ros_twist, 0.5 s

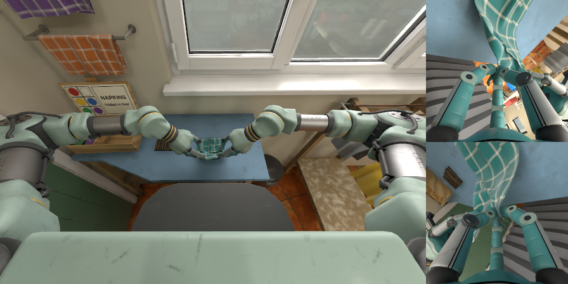R 401 -35 115, 0 62 -79, -90 -34 -26, 0, tips 0 -5 148, 10 7 148, -6 3 148. L 398 48 114, 0 -60 -80, 91 -33 25, 0, tips 0 6 148, 9 -6 149, -7 -2 148. Base. Head 0 54. Camera 99 0 619, 58 0 -82, 0 -100 0

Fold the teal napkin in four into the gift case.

right_twist: {linear: {x: 0.051, y: 0.013, z: 0.145}, angular: {x: -0.14, y: -0.06, z: 0.01}}
right_gripper: {position: 0.020}
right_thumb: {thumb_x: 0.000, thumb_y: 0.000, thumb_z: 0.000}
right_index: {index_x: 0.000, index_y: 0.000, index_z: 0.000}
right_middle: {middle_x: 0.000, middle_y: 0.000, middle_z: 0.000}
left_twist: {linear: {x: 0.059, y: 0.009, z: 0.144}, angular: {x: 0.24, y: -0.07, z: -0.08}}
left_gripper: {position: 0.021}
left_thumb: {thumb_x: 0.000, thumb_y: 0.000, thumb_z: 0.000}
left_index: {index_x: 0.000, index_y: 0.000, index_z: 0.000}
left_middle: {middle_x: 0.000, middle_y: 0.000, middle_z: 0.000}
cmd_vel: {linear: {x: 0.000, y: 0.000}, angular: {z: 0.000}}
head: {pan: 0.00, tilt: 0.00}
